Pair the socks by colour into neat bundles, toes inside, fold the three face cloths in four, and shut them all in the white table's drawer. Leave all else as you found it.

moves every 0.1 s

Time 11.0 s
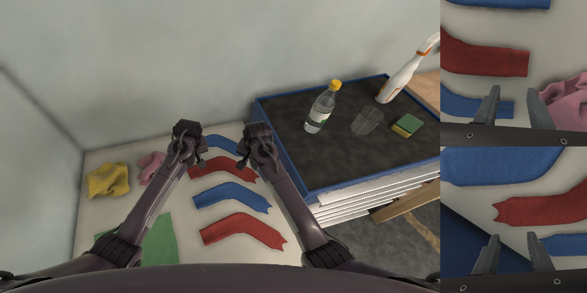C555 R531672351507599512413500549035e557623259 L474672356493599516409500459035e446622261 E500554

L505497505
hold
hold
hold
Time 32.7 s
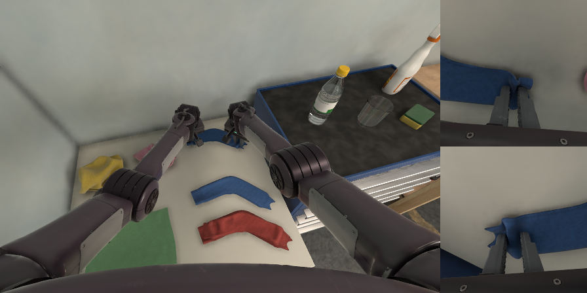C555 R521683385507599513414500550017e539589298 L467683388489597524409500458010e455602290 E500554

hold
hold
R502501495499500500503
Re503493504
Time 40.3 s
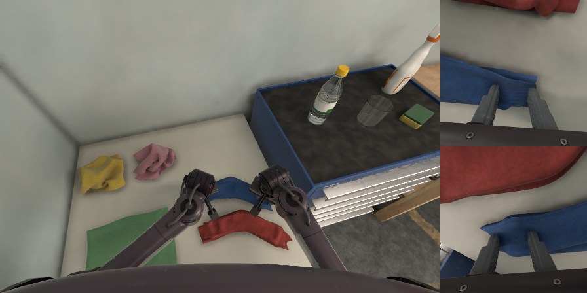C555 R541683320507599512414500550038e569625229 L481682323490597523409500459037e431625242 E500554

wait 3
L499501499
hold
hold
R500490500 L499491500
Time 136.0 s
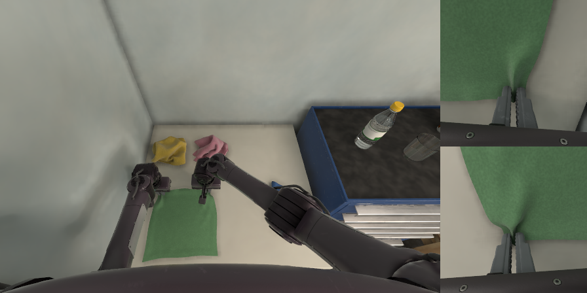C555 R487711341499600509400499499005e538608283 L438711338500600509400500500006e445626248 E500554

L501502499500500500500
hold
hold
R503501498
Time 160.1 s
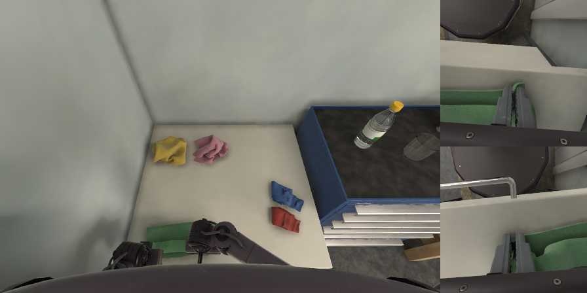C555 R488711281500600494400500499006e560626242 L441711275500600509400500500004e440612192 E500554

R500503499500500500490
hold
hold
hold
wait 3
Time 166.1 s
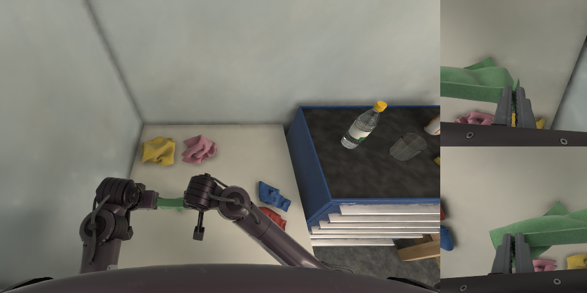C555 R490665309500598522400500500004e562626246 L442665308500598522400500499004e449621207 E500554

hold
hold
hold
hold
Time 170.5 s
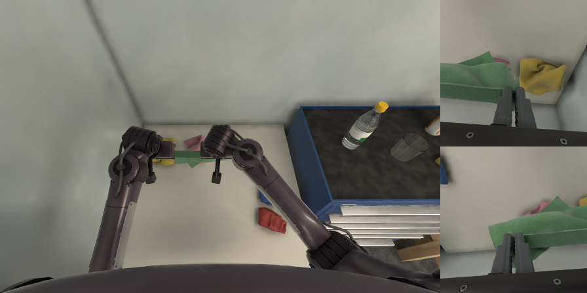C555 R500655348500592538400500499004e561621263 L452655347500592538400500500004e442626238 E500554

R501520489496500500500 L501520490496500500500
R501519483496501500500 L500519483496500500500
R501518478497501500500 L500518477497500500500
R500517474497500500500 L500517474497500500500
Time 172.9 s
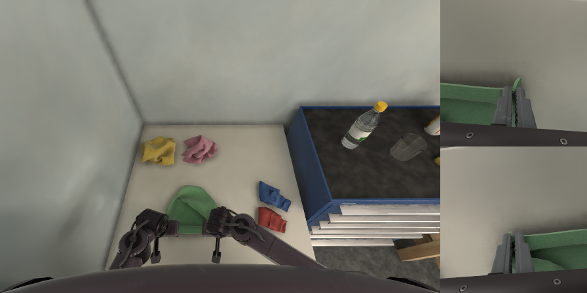C555 R500707295501600510400501500004e572625243 L452707295500600510400500500004e435620207 E500554

R500510487 L500511488
L500503496
hold
hold
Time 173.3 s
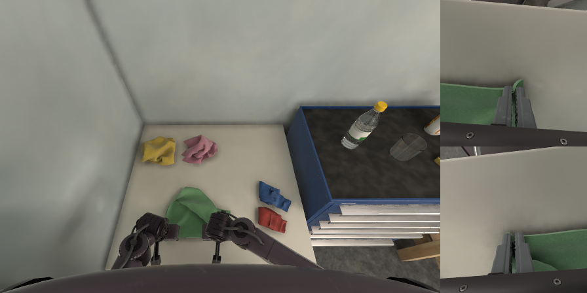C555 R500709294500600509400500500004e572625242 L452709293500600509400500500004e435620206 E500554

R503500499500500500510
R505500499500500500519
R507499499
R507499499500500500526
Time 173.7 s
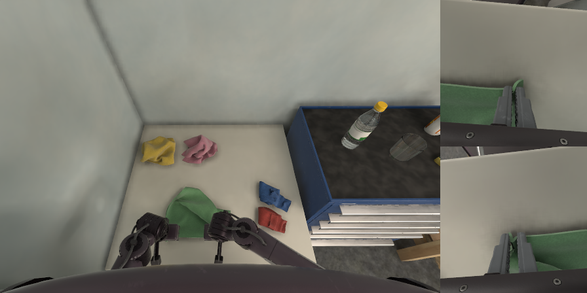C555 R502709294500600509400500500016e573625242 L452709293500600509400501500004e435620206 E500554

R507499499
R506496500
R505487500
R505479499
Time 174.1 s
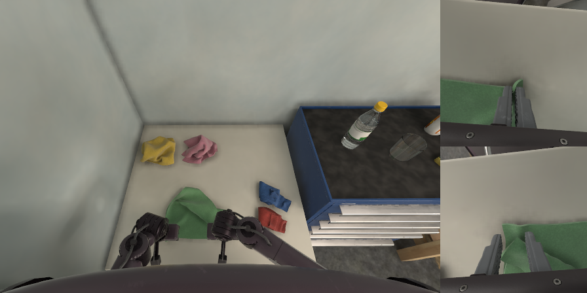C555 R505705294500600509400500500030e574625240 L452709293500600509400500500004e435620206 E500554

R505474499
R505473499
R507478500
R509485504
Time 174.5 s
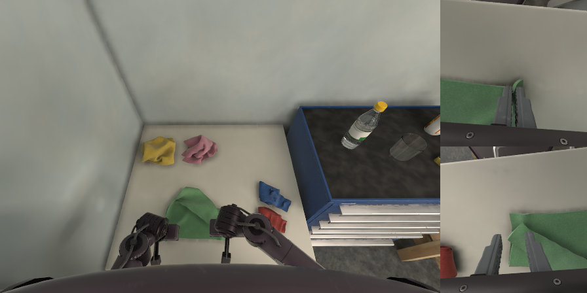C555 R507695294500600509400500500030e576624234 L452709294500600509400500500004e435620207 E500554

R512489512
R514490520
R518492528
R521494535
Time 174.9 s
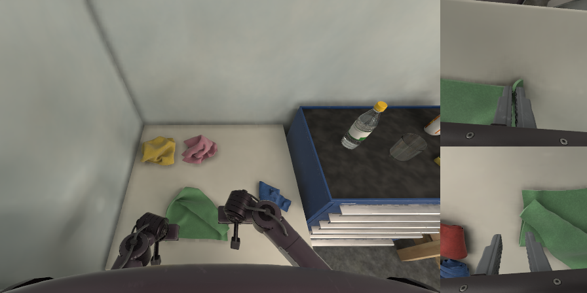C555 R514691305500600509400500499030e572625232 L452709294500600509400500500004e435620207 E500554

R523495541
R523496542
R515498526
hold
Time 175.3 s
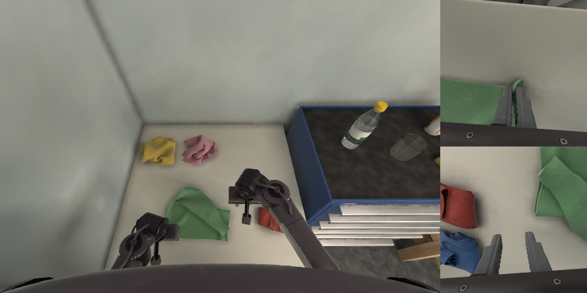C555 R522690318500600508400500499030e565626237 L452709293500600509400500500004e435620206 E500554

hold
hold
R500499499
hold
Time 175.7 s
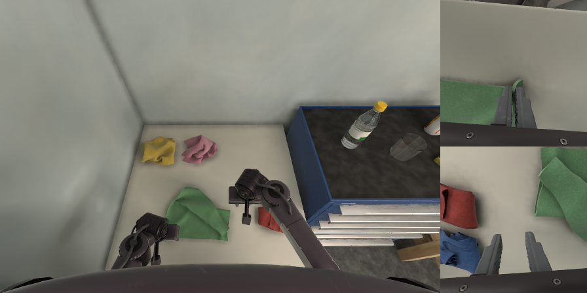C555 R522690319500600509400500500030e566626238 L452709293500600509400500500004e435620207 E500554

hold
R500499500
R500499500
hold
hold
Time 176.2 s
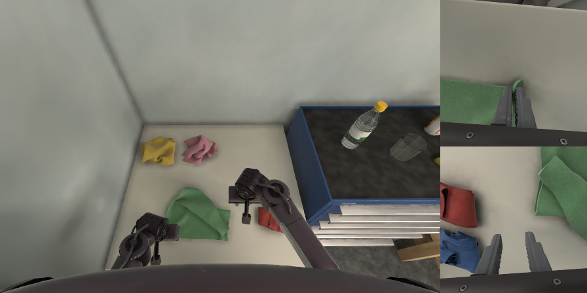C555 R522690319500600509400500500030e566626238 L452709293500600509400500500004e435620206 E500554

hold
R492504492499500500500
R483509484
R480511480498500500500
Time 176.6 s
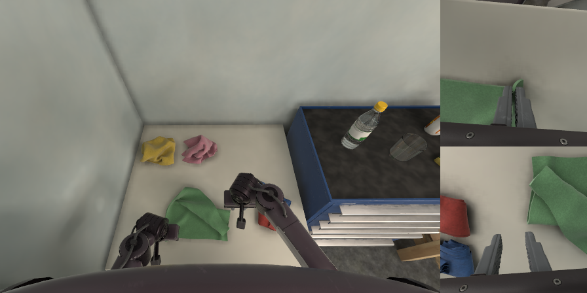C555 R517692314500600507400500500030e566626238 L452709293500600509400500500004e435620206 E500554

R481511480
R480511481498500500500
R481511482
R480510482498500501500
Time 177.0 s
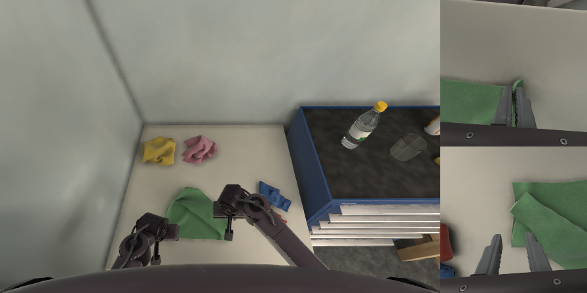C555 R508697306500600505400501500030e566626238 L452709293500600509400500500004e435620206 E500554

R481510481
R481511481498500500500
R481511481498500500497
R480510481498500500500
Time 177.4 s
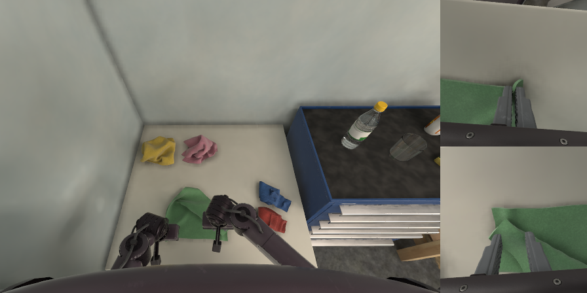C555 R499702298500600501400500500030e564626239 L452709293500600509400500500004e435620206 E500554

R482510482498500500497e495501506
R490506489
hold
R500499499
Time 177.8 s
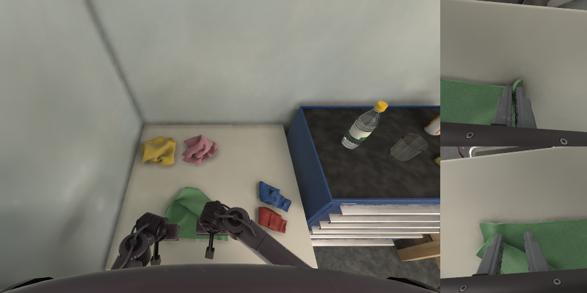C555 R496704295501600500400501500027e563626241 L452708293500600509400500500004e435620206 E500554

hold
hold
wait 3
R501500498
hold
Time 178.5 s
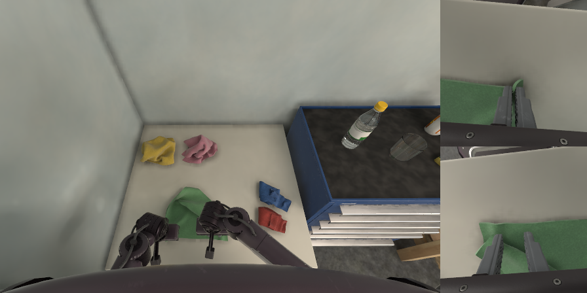C555 R496704295500600500400500500027e563626241 L452709293500600509400500500004e435620206 E500554

hold
R500499499
hold
R500500499
R501506498
R502511497
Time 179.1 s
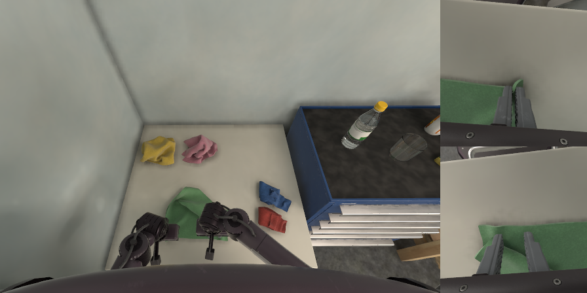C555 R496706294500600500400500500027e563626241 L452708293500600509400500500004e435620206 E500554

R502513497
R502512498
R501507499
R501502499
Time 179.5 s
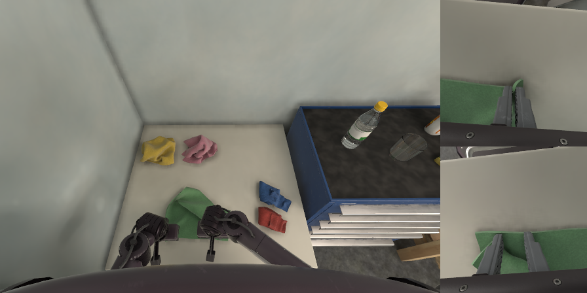C555 R496710294500600500400500500027e563626242 L452708293500600509400500500004e435620206 E500554

R501501498
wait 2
R501501499
hold
R501502499
hold
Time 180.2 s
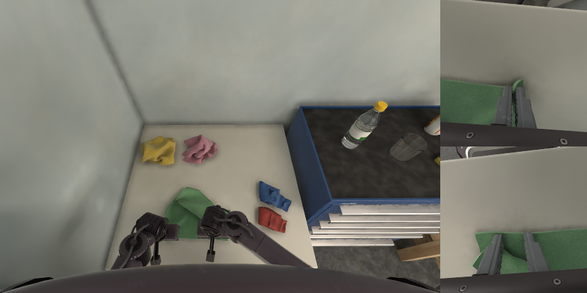C555 R496711294501600500400501500027e563626242 L452709294500600509400500500004e435620207 E500554

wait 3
R501502499500500501495
R500502499
R499501499500500500490
R498502499
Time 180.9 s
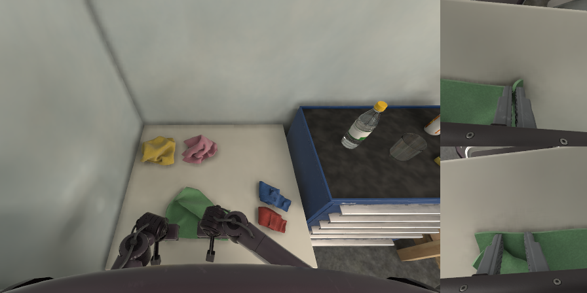C555 R496711294501600500400501500026e563626243 L452708294500600509400500500004e435620207 E500554

R497502499500500501490
R497500499500500501495
R497501498500500500492
R498502498
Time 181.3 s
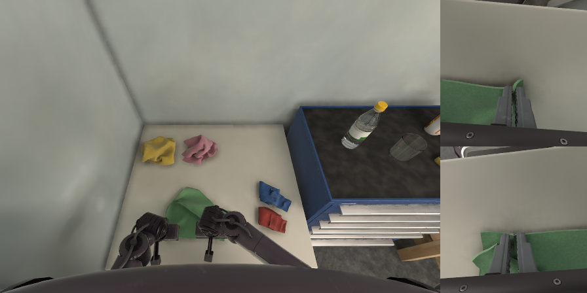C555 R494711294500600500400500500008e562626243 L452708293500600509400500500004e435620207 E500554

R499502499500500500497
R499501499
hold
R500502499
hold
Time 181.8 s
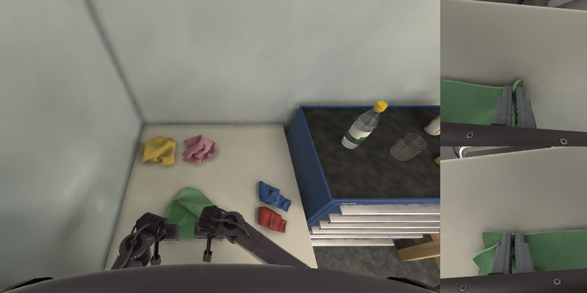C555 R494711294500600500400500500004e561626243 L452709294500600509400500500004e435620207 E500554

R501502499500500500490
hold
R501501498
hold
R501502499
hold
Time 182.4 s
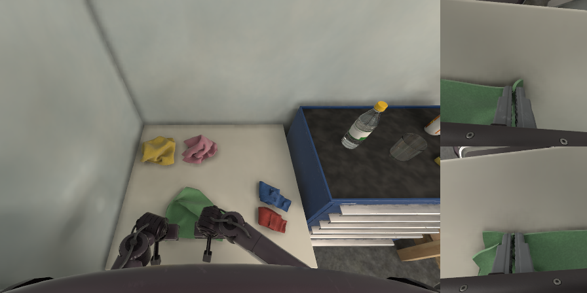C555 R494711294500600500400500500004e562626243 L452708294500600509400500500004e435620207 E500554

hold
R502489501503500500500 L500489502501500500500
R503475505507500500500 L499478505503500500500
R503469507509500500500 L499474507503500500500
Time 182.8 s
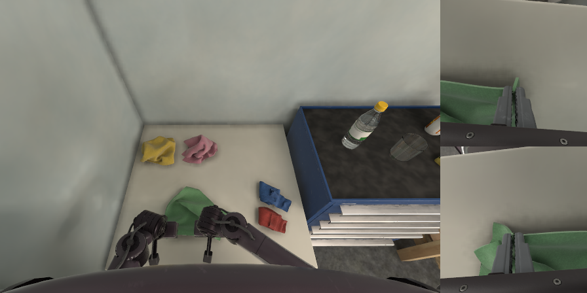C555 R494704295500600507400500500004e565626243 L452702295501599512400501500004e435619205 E500554

R503469507509500500500 L499474508503500500500
R502470509507500500500 L499473510504500500500
R502471512505500499500 L499473512505500501500
R501472514504500499500 L499473514505500501500
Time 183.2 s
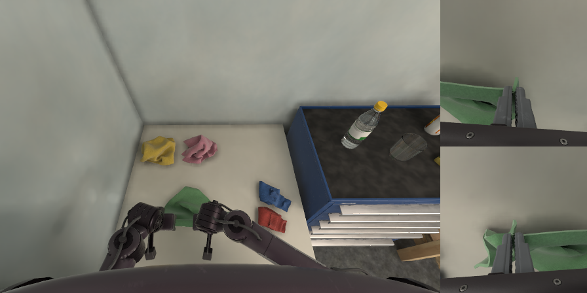C555 R494691300499599517400500499004e571625245 L452691300500598518400500500004e434618204 E500554

R501473515505500500500 L499473516504500500500
R501473517505500500500 L499472517504500500500
R502473518505500499500 L500472517505500501500
R502472519505500499500 L500472518505500501500
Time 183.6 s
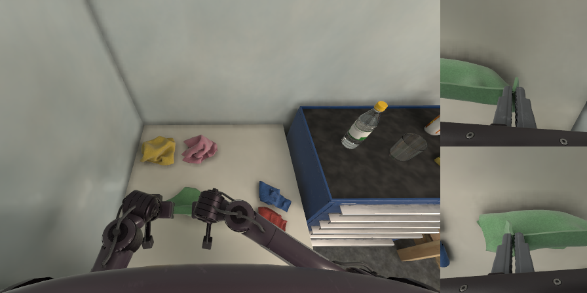C555 R494679308499597524400500499004e571625247 L452679308500597524400500500004e435619205 E500554

R502473519504501499500 L499472519505500500500
R501473519504501500500 L499472519505499500500
R501473518505500500500 L499472518505499501500
R502473518505500499500 L499472517505500501500
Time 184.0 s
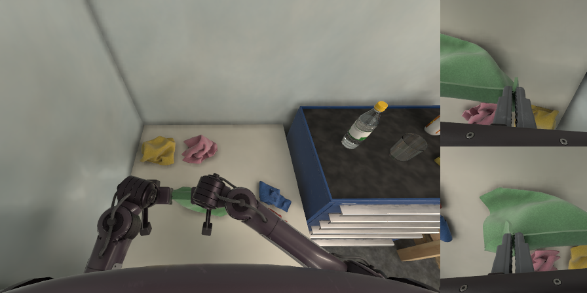C555 R494667316499595531400499499004e570624250 L452666316500595531400500500004e437621209 E500554

R502472517505500499500 L500472517505500500500
R502472517505500500500 L500472517504500500500
R502473518505500500500 L500472518504500501500
R503473518504501499500 L501472518505500501500
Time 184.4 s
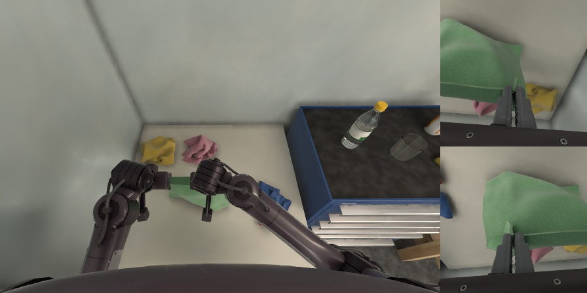C555 R494655324499593537400500499004e568624254 L452654324500593537400500500004e439623215 E500554

R503473517504501499500 L500473518505499500500
R502472518505500500500 L500473518505499500500
R503472517505500500500 L501472517505500501500
R504472518505501500500 L501472517505500501500
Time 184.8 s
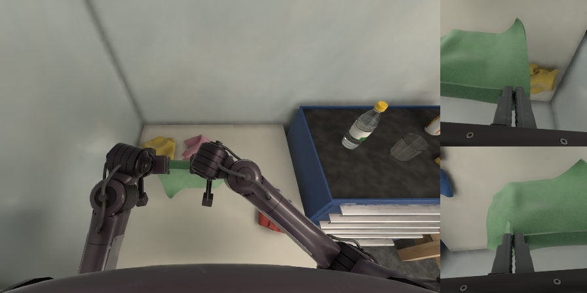C555 R495643332499590544400499499004e566623258 L453642332500590544400500500004e440625223 E500554

R503475517505501500500 L501474516504500500500
R502484510 L501484510503500500500
L500494503
hold
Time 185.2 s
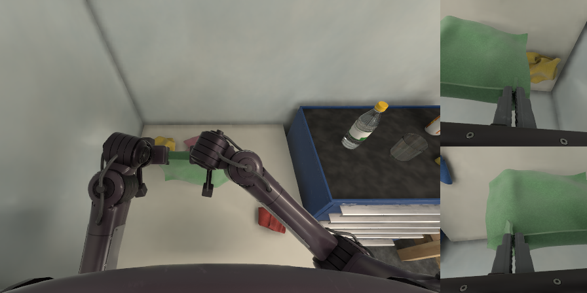C555 R495638335499589547400499499004e564622261 L453637335501588547400501500004e441626227 E500554

hold
R502500499
hold
hold
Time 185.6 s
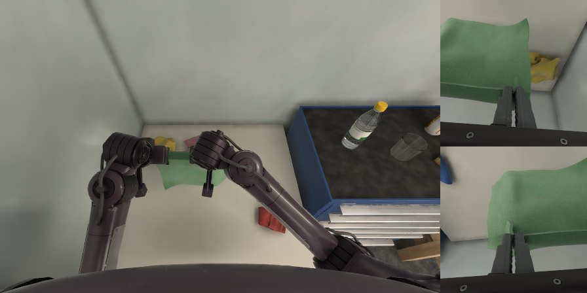C555 R495638336499588547400499499004e564622262 L453637335501588547400501500004e441626228 E500554

hold
hold
hold
hold
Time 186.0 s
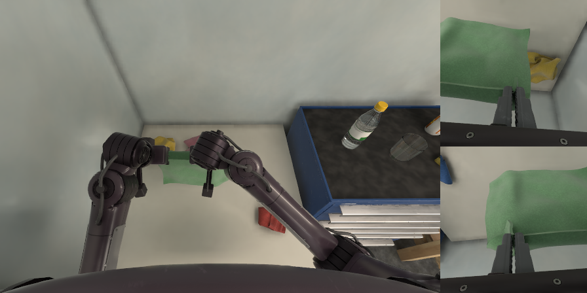C555 R495638336499588547400499499004e564622262 L453637335501588547400501500004e441626228 E500554

hold
hold
hold
hold
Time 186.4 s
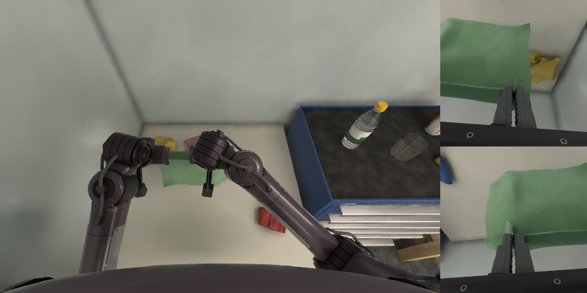C555 R495638336499588547400499499004e564622262 L453637335501588547400501500004e441626228 E500554

hold
hold
hold
hold
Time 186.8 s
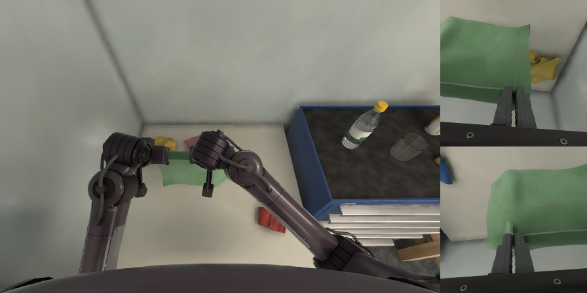C555 R495638336499588547400499499004e564622262 L453637335501588547400501500004e441626228 E500554

hold
hold
hold
hold
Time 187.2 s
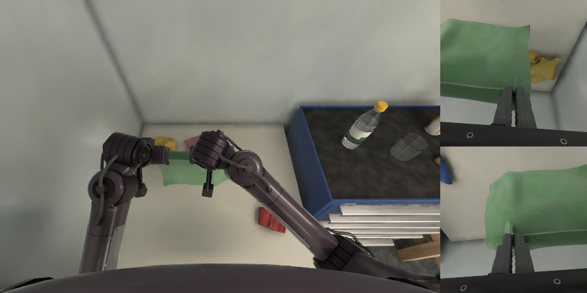C555 R495638336499588547400499499004e564622262 L453637335501588547400501500004e441626228 E500554

hold
hold
hold
hold
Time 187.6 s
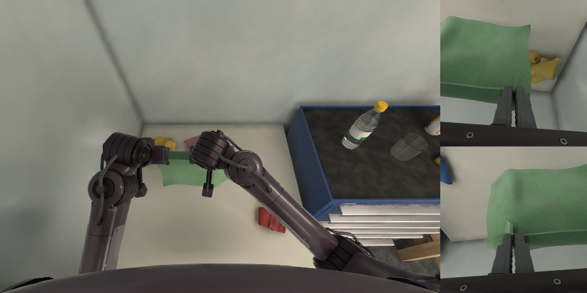C555 R495638336499588547400499499004e564622262 L453637335501588547400501500004e441626228 E500554

hold
hold
hold
hold
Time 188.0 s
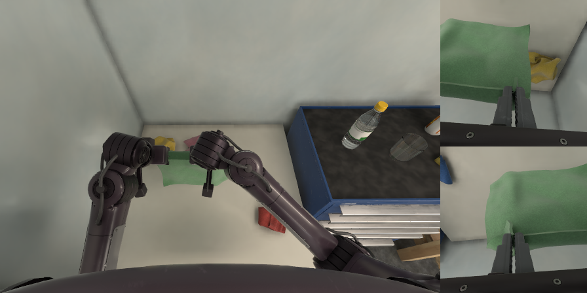C555 R495638336499588547400499499004e564622262 L453637335501588547400501500004e441626228 E500554

hold
hold
hold
hold
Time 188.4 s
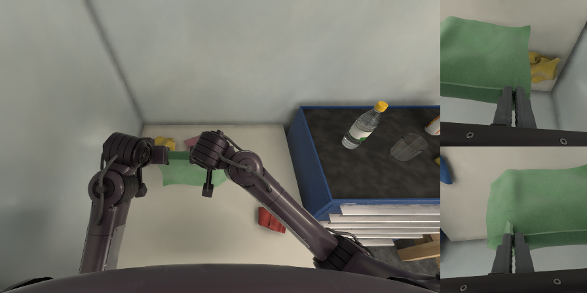C555 R495638336499588547400499499004e564622262 L453637335501588547400501500004e441626228 E500554

R501502481499500499500 L500502482499500501500
R501505464498500499500e506504484 L500504464498500501500
R501506460497500500500e507504483 L500506460497499500500
R501507465497501500500e507503486 L500507465497499500500
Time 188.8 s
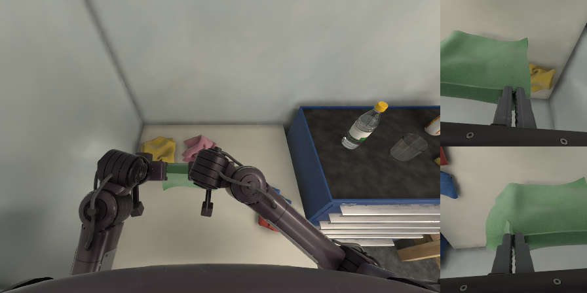C555 R495640323499590544400499499004e567623257 L453639322500590544400501499004e438624217 E500554

R501510474497501499500 L500510474497500500500
R501511483497500500500 L500511483497500500500
R501512492497500500500 L500511492497500500500
R501512498497500500500 L500512499497500501500
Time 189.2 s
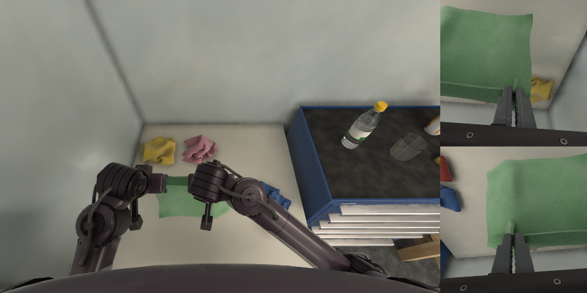C555 R495644317499591540400500499004e569624253 L453644316501591540400501500004e437621209 E500554

R501514505497500500500 L500514505
R501515511 L500515511498500500500
R500517515498500500500 L500516516498500500500
R501517519498500500500 L500517519498500500500
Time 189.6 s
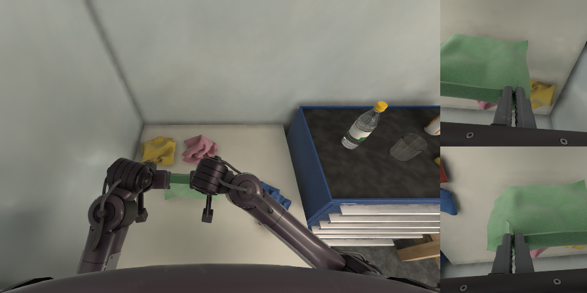C555 R495651322499593537400500499004e567624253 L453651322500593537400500500004e438623214 E500554

R501517519498500500500 L500517519498500500500
R501517517498500500500 L500517517498500500500
R501517515498500500500 L500516515498500501500
R501516514498500500500 L500515514498500501500
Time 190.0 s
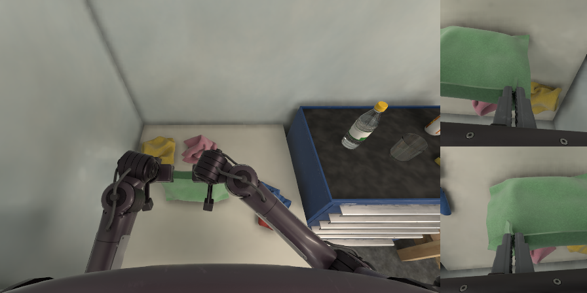C555 R495659330499594534400500499004e564624255 L453658329500594534400500500004e440625222 E500554

R501515514497500500500 L500515515497500500500
R501515515497501500500 L500516515497500500500
R501516515497500500500 L501516515497500500500
R501516515497500500500 L500516515498500501500
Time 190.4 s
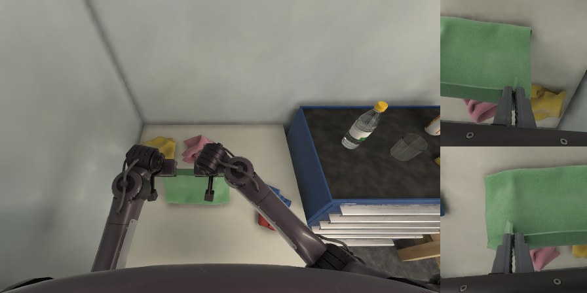C555 R495666336500596529400500499004e560624257 L453665336501596530400501500004e442626230 E500554

R501516514498500500500 L500515515498500501500
R500515514498500500500 L500515514497500500500
R501515514497500500500 L500515514497500500500
R501515515497500500500 L500515515498500500500
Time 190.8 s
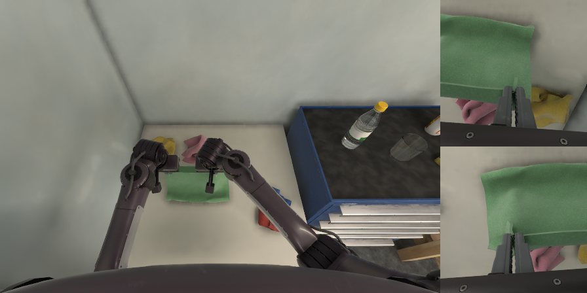C555 R495672343500597525400500499004e556622262 L453672343500597526400500500004e443626238 E500554

R501516515497500500500 L500515515498500500500
R501515514498500500500 L500514515497500500500
R500515514498501500500 L500514515497500501500
R501514513497501500500 L500513514498500501500
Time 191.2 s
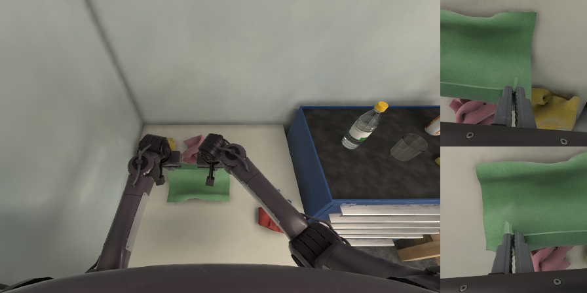C555 R495679350500598521400500500004e552620267 L453679350500598521400500500004e444626247 E500554

R501508508 L500508508
hold
L500499498500499500500
R501500497 L500499498
